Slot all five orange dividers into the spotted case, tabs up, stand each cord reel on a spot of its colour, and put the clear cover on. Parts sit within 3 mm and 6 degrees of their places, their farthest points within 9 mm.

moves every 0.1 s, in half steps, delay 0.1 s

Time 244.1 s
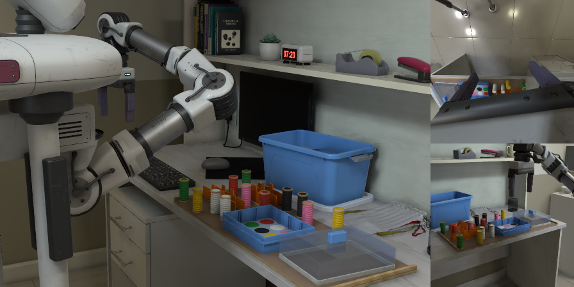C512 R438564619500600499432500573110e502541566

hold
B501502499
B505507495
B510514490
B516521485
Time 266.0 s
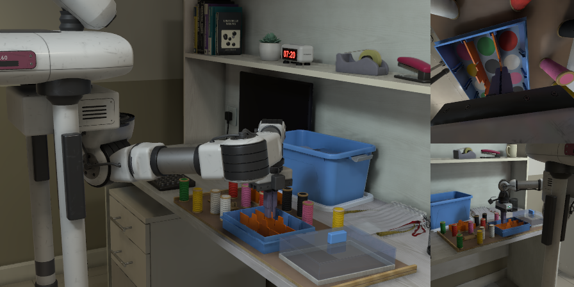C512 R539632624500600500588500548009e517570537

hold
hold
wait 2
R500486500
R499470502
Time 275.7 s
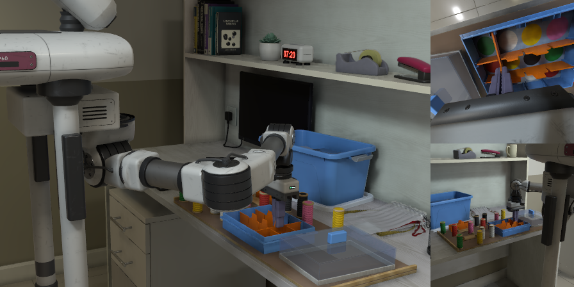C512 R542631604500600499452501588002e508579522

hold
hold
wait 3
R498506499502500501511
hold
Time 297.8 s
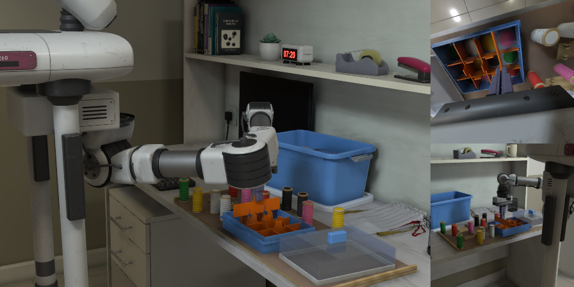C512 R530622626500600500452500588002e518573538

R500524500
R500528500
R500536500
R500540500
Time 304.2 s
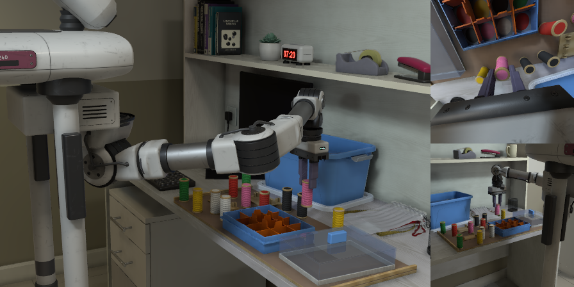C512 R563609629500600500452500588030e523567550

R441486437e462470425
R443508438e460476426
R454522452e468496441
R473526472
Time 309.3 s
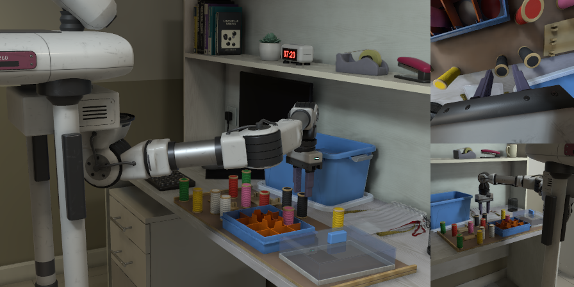C512 R565625652500600500452500588041e528571570

R501516498
R501508498
hold
R500500500500500500496
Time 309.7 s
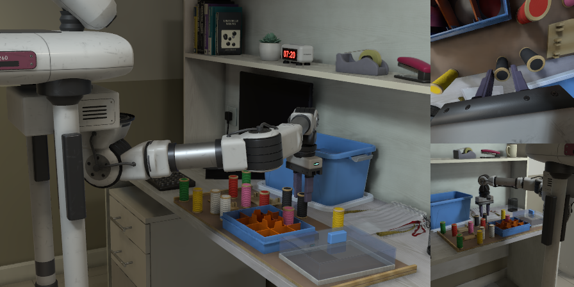C512 R565628651500600500452500588037e528573569

hold
R500500500500500500496
hold
R500500500500500500496
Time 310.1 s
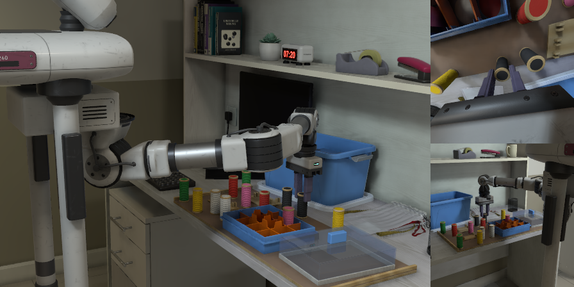C512 R565628651500600500452500588030e528573569

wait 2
R500486500
R500468500
R500442500
R498426495500504500500
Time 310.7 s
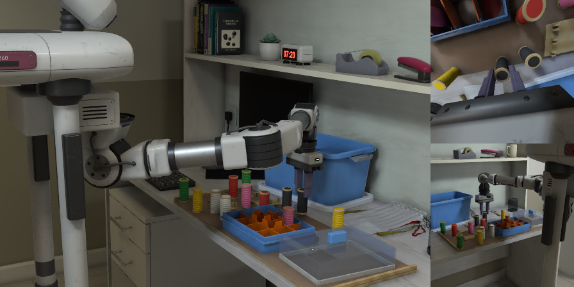C512 R565621651500600500452500588030e527569570

R496418476500512500500
R493426455500522500500
R488448437502530501500
R486472427502536501500
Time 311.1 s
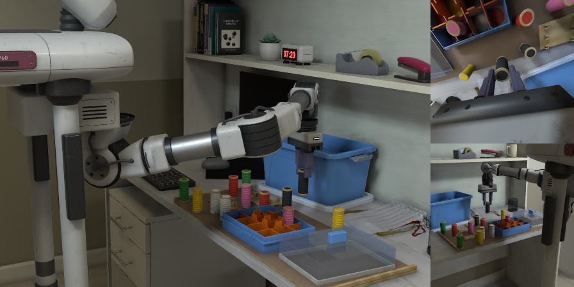C512 R563606643500600500465500594030e525562562

R486490423500538500500
R486496423499538502500
R486498423499536502500
R486500423500536500500
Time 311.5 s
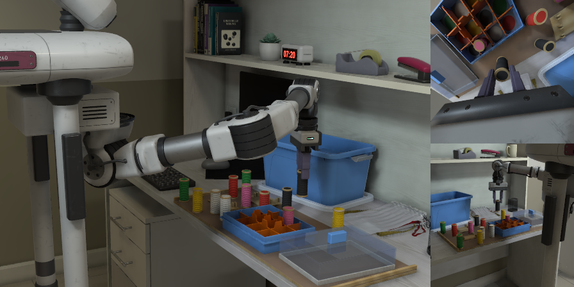C512 R560605626500600500492500600030e520560547

R486502423500538500500
R487502423499538502500
R489504430499532502500
R490506442500526500500
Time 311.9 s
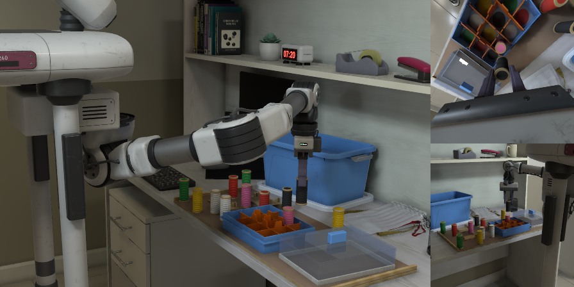C512 R557605610500600500519500598030e512559533

R491508463500518500500
R496508480500510500500
R499506493
hold
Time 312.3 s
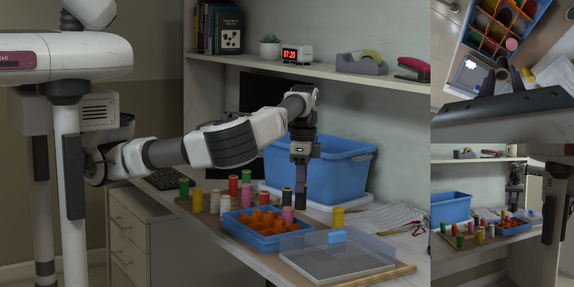C512 R556607605500600500528500596030e509560529

hold
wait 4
R500514500
R500530500
R500546500
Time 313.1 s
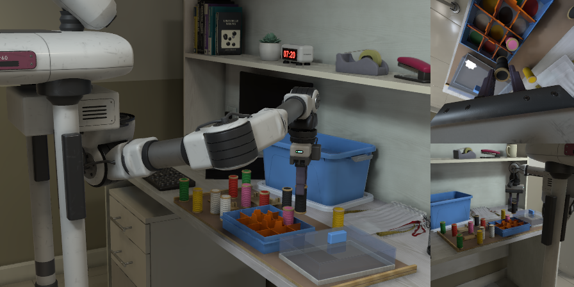C512 R556610605500600500528500596030e510561528

R500556500
R500558500
R500554500
R499542502
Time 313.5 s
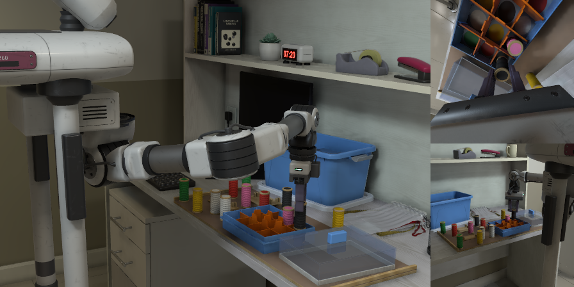C512 R556622605500600500528500596030e510567527

R499528502
R500518500
R500512500500500500510
R500506500
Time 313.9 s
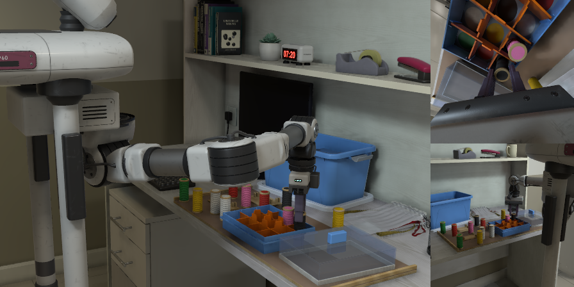C512 R556626605500600500528500596030e511569527

R500502500
hold
hold
hold
R500484500
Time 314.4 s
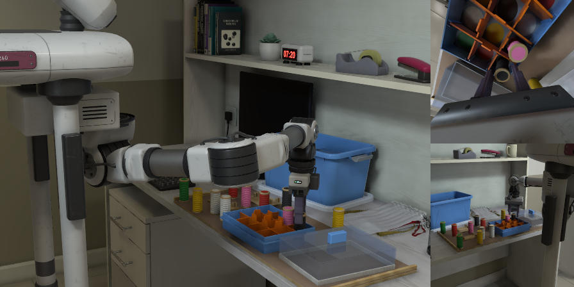C512 R556627605500600500528500596040e511569527

R502466501
R509448504
R520442509
R547456522
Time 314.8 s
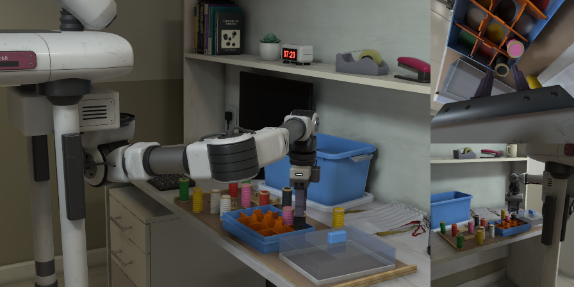C512 R557619606500600500528500596040e511565529

R572478536
R587494545
R593504546
R581516540
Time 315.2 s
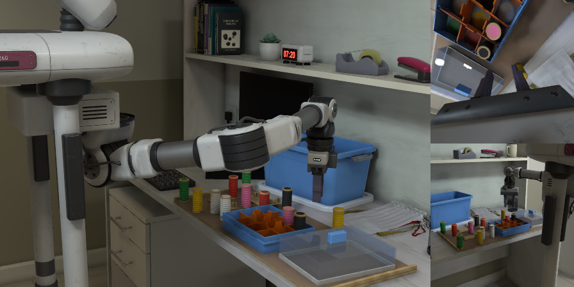C512 R573614613500600500528500596040e520564544

R559528530
R534528516
R515522505
R504512502
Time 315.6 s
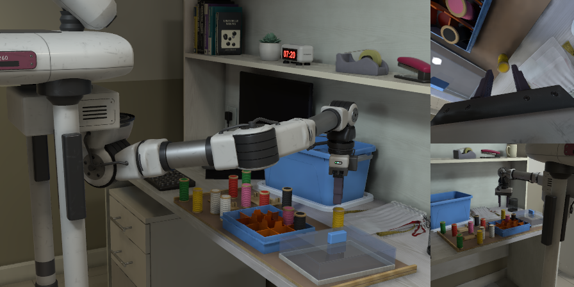C512 R584619619500600500528500596040e523567552

R500504500
hold
hold
hold
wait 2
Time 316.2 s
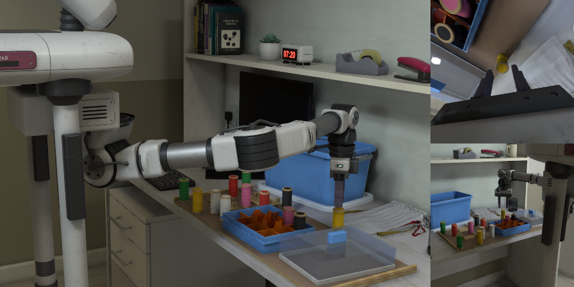C512 R584620619500600500528500596040e523568552

R500510500
R500522500
R501530498
R501530498500500500496
R500524500
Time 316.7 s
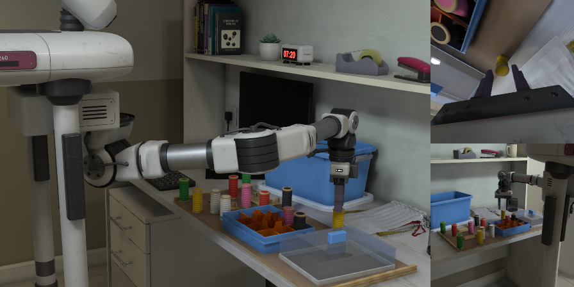C512 R584625619500600500528500596040e524570552

R500518500
hold
R500502500500500500496
hold
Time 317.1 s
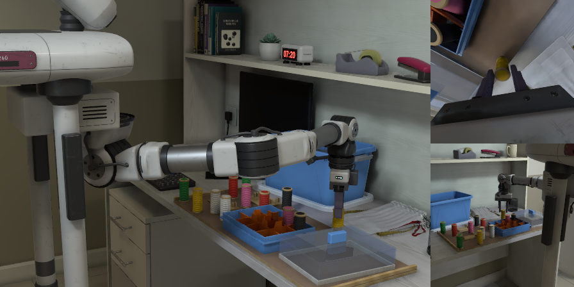C512 R584628618500600500528500596032e524571551

R500500500500500500496
hold
R500500500500500500496
R500498500
R502488501
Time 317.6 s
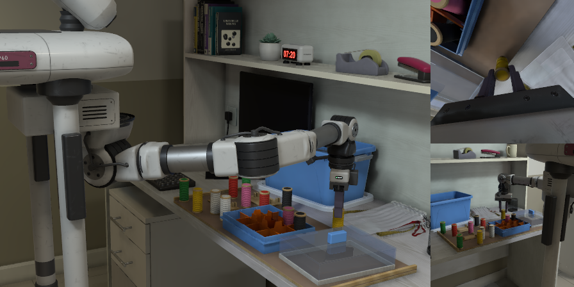C512 R584628618500600500528500596030e524571551

R500470500
R497446501
R494428499
R479418497
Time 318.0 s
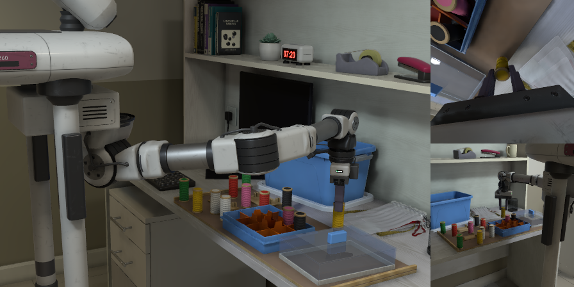C512 R584620619500600500528500596030e523566552

R460422492
R433444486
R412468481
R399486479
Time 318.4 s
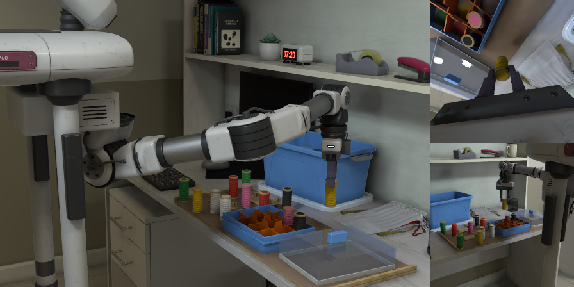C512 R573606616501600500528500596030e518559543

R397496480501502503500
R398502481
R403504481
R416506485
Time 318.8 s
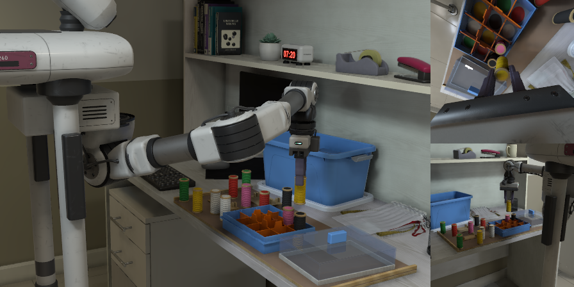C512 R552605612501600500528500596030e510557531

R435508487
R460510492
R479510497
hold
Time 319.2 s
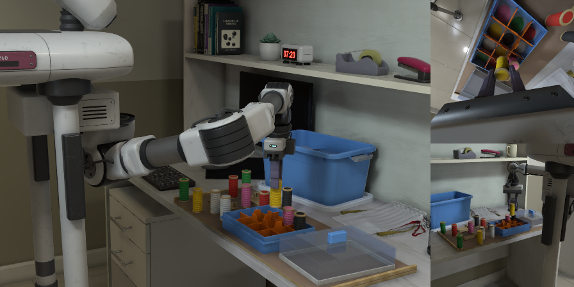C512 R540606610500600500529500596030e507558526

hold
R500500500
hold
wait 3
R500512500
